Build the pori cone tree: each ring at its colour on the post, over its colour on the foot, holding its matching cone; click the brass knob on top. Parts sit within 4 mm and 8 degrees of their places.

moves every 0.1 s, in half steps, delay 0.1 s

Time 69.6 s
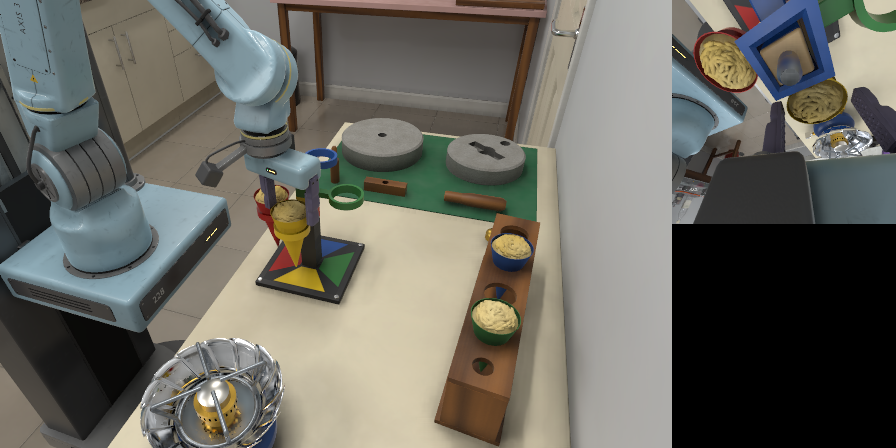C537 R474601394500600500582500443067e413497407

R540430471500496500500
R568456452500494500500
R591492434500494500500
R603518424500492500500
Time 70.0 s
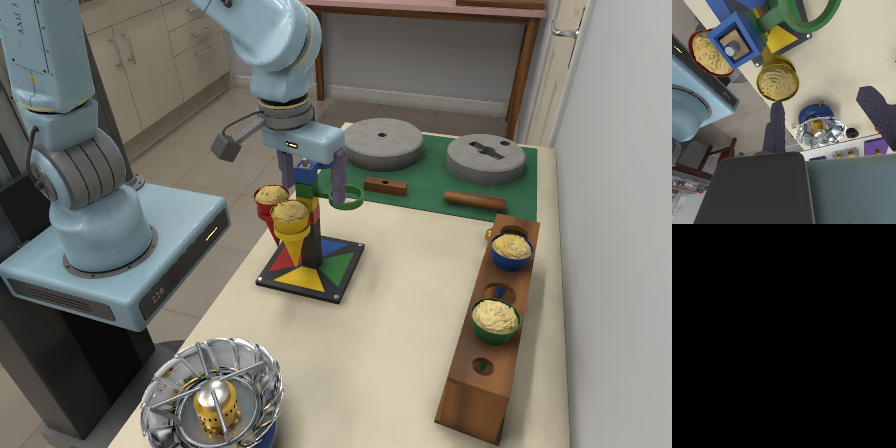C537 R485590387500600500584500446072e414498406

R601524425500492500500
R600526427500492500500
R605530425500492500500
R602528428498492499500
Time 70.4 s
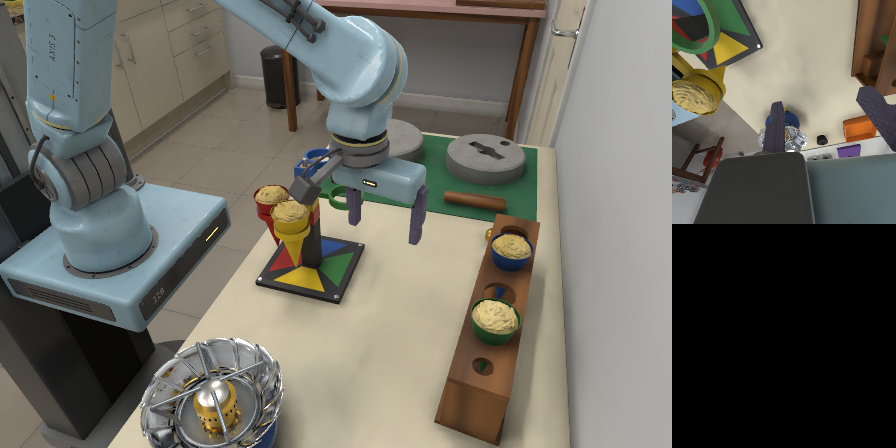C537 R508595370499600500587501451072e434507391

R599528429498492499500
R598528431501492498500
R590526436501492498500
R565518453
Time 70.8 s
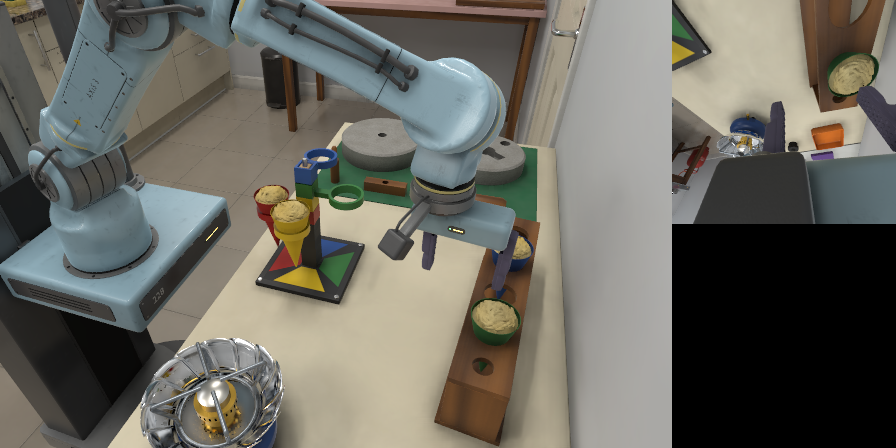C537 R530601355500600501590501456072e452524380

R539512473498496499500
R521506487
R509504493
hold
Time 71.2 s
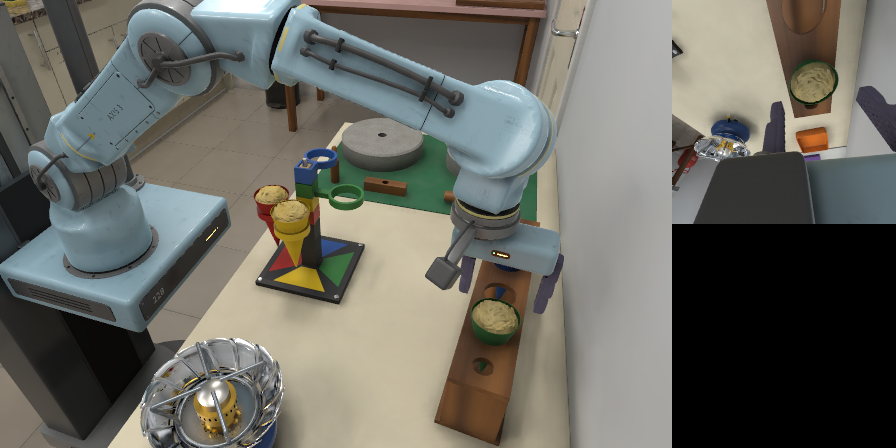C537 R537603350500600500591500458072e461534376

hold
hold
R503512499
R503524497
R503534497
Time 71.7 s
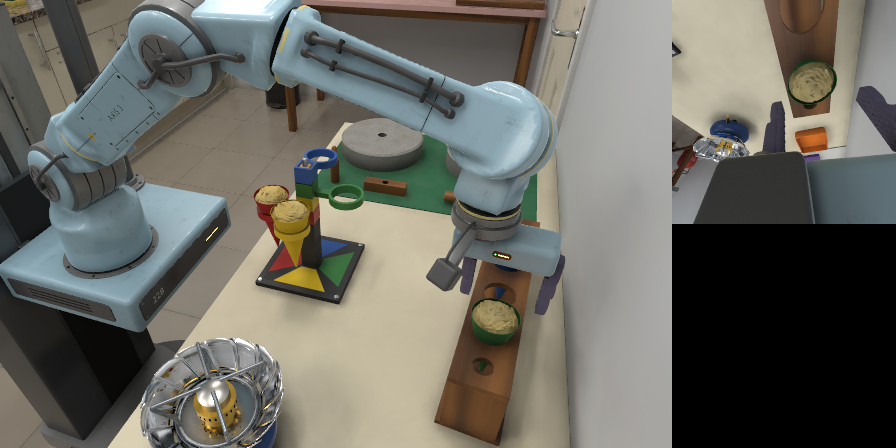C537 R538603350500600500591500458072e462535376

R501536498
R500534500
R502526501
R505514498
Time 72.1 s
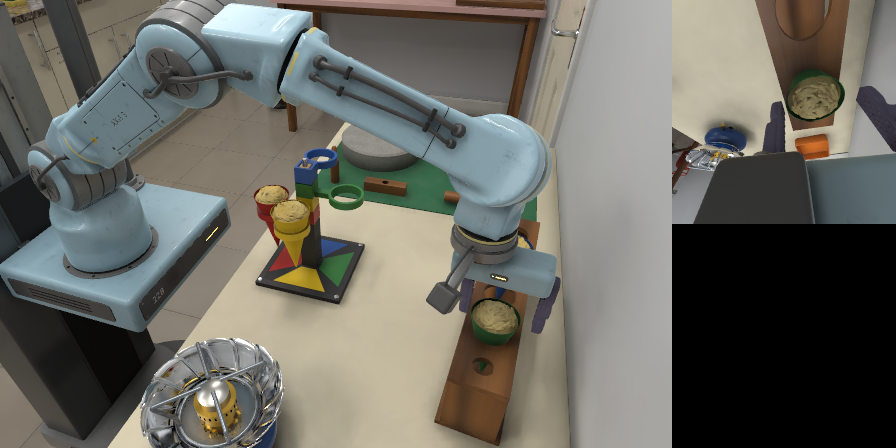C537 R538611349500600500591500458072e463538375

R508504497
hold
hold
R500500500500500500485
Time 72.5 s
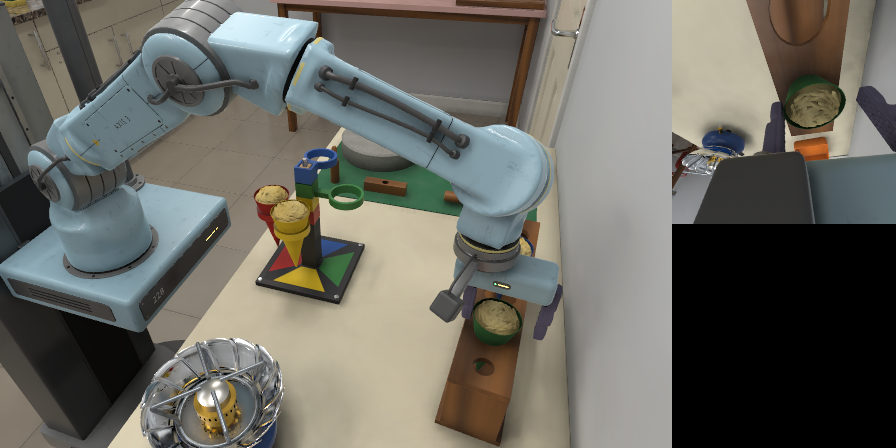C537 R539613349500600500591500458072e464539374

hold
hold
hold
R501498498
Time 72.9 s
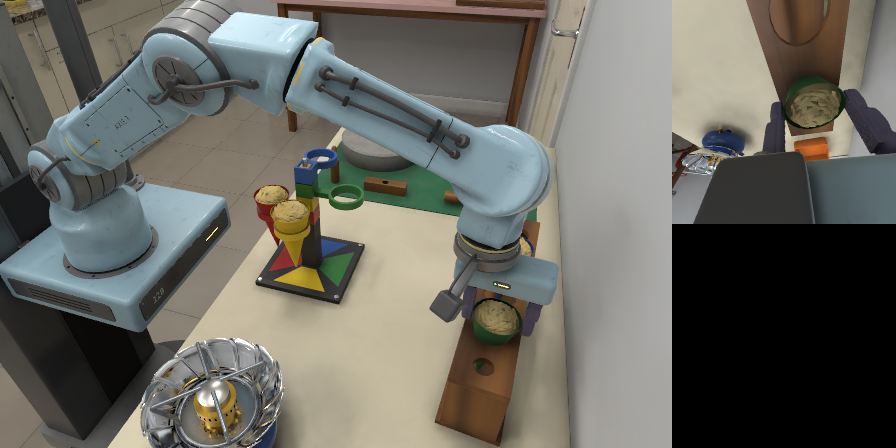C537 R539613349500600500591500458057e464539374

R500488500
R500476500
R500454500
R500436500
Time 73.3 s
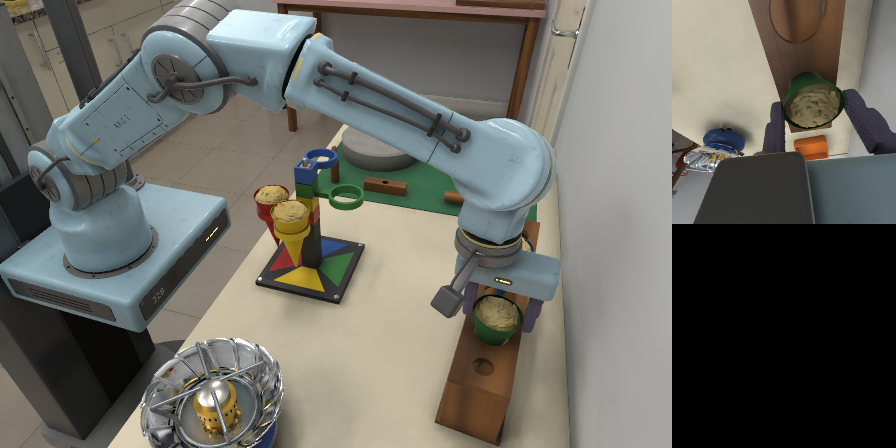C537 R539611349500600500591500458057e464539375

R500422500
R500420500
R499438502
R499460502
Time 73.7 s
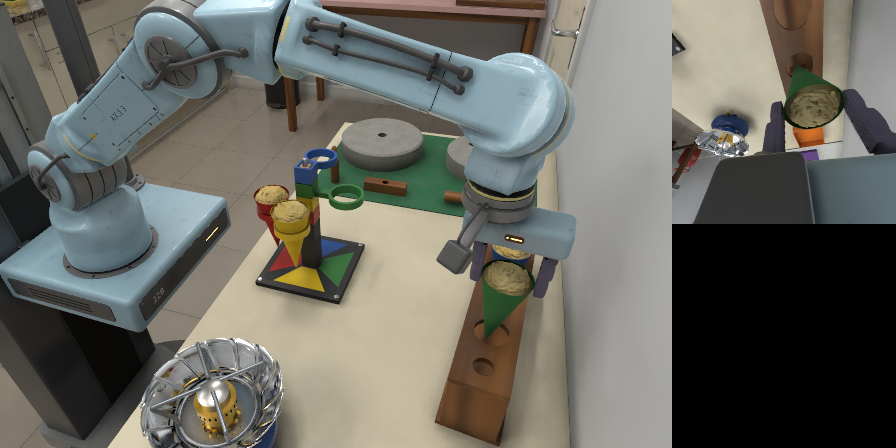C537 R539595349500600500591500458057e462535377

R500484500
hold
R500500500
hold
R499500502
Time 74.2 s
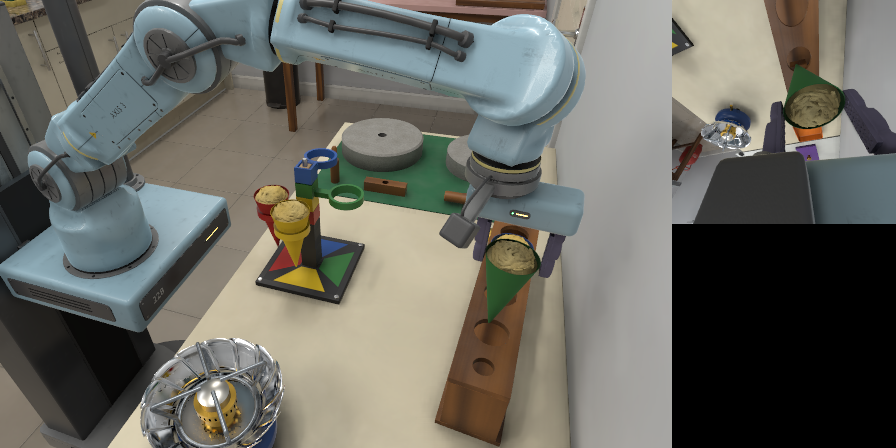C537 R539589349500600500591500458057e462534378

R491496511500504500500
R479490528500510500500
R460478555499518497500
R446472577499526497500
